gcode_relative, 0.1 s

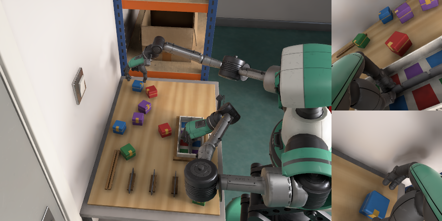R 744 -345 75, -1 0 -100, 100 -3 -1, 60, tips 15 10 124, 24 84 125, 6 84 125, -10 40 66, -22 39 59. L 435 -68 35, 14 -3 -99, -96 -23 -13, 1, tips 15 -36 124, 24 -51 126, 6 -54 125, -10 -43 56, -22 -42 51. Base. Camera 345 778 1016, 16 -70 -70, -97 -23 1

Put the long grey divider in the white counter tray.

T1 G91 G1 X0.0 Y0.0 Z0.0 A0.0 B0.0 C0.0 S59.4
T2 G91 G1 X-0.2 Y0.1 Z2.0 A0.0 B0.0 C0.0 S7.2
T2 M100 (thumb) 0.4 2.5 0.0
T2 M100 (index) 0.2 -3.6 -0.5
T2 M100 (middle) 0.0 -2.0 0.1
